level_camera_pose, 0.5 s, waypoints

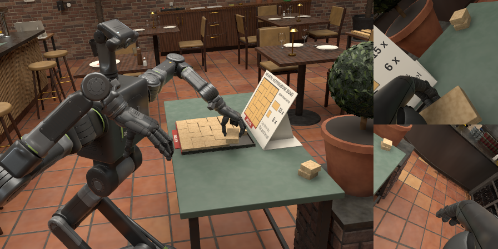R -134 433 806, 0 100 0, 100 0 -7, 96, tips 15 -12 123, 21 106 124, 4 106 125, -13 107 122, -28 104 102. L 166 695 1428, 0 100 -1, -99 0 16, 51, tips 15 -14 125, 24 -79 125, 7 -79 125, -10 -42 56, -22 -42 51. Base. Camera 783, -3 41 91, 100 7 0
R466608451500600500600500493096t500500500i500500500m500500500r500500500l500500500 L542674607500600499401500516051t500500500i500500500m500500500r500500500l500500500 B500500500

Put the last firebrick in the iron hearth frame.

R466608452 L549680627500600500401500489036t503469493i498517497m499516496
